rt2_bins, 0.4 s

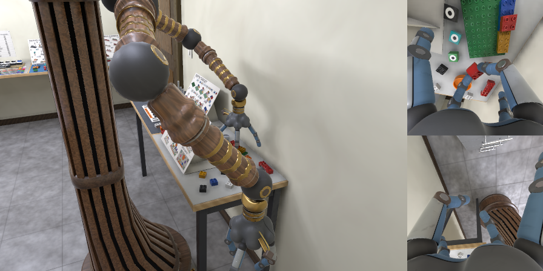R 256 -690 118, 0 0 -100, -59 81 0, 41, tips 0 -31 179, 146 0 157, 0 30 179, -145 0 159. L 586 2 106, 0 0 -100, 47 88 0, 24, tips 0 21 178, 119 0 176, -1 -23 178, -117 0 177. Base. Camera -112 -1227 864, 34 82 -45, 92 -38 0

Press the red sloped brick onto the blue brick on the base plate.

0 128 128 128 128 128 128 201 128 128 128 128 128 128 128 128 128 128 128 128 145 203 115 129 128 44 242 128 128 128 127 128 128 128 128 128 128 128 128 128 128 128
